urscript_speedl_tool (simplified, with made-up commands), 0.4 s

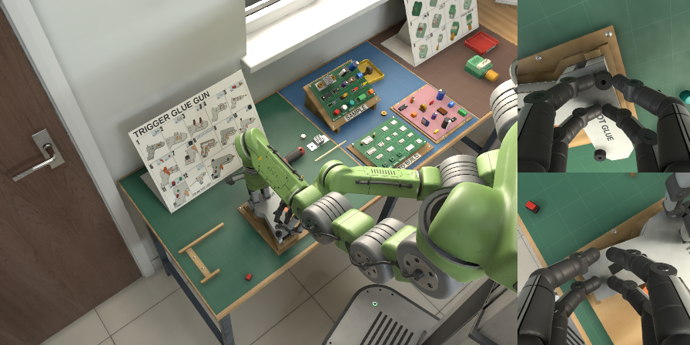R 68 1191 670, -53 85 -6, -12 0 99, 6, tips 18 -11 147, 18 10 146, -18 11 147, -18 -11 147. L -7 1198 777, 7 100 2, -31 0 95, 16, tips 20 16 146, 18 -17 147, -18 -8 146, -18 5 147. Base. Camera 2009, 0 81 58, 100 0 0

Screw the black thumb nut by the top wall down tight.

right: speedl(in_tool([0.000, 0.000, 0.000, 0.00, 0.00, 0.00]), a=5)
right: rq_move(244)
right: set_thumb([0.000, 0.000, 0.000])
right: set_index([0.000, 0.000, 0.000])
right: set_middle([0.000, 0.000, 0.000])
right: set_ring([0.000, 0.000, 0.000])
left: speedl(in_tool([0.000, 0.000, 0.000, 0.00, 0.00, 0.00]), a=5)
left: rq_move(190)
left: set_thumb([-0.002, 0.024, 0.002])
left: set_index([0.000, -0.021, 0.001])
left: set_middle([0.000, -0.030, 0.001])
left: set_ring([0.000, 0.042, 0.001])
set_base([0.000, 0.000, 0.000])
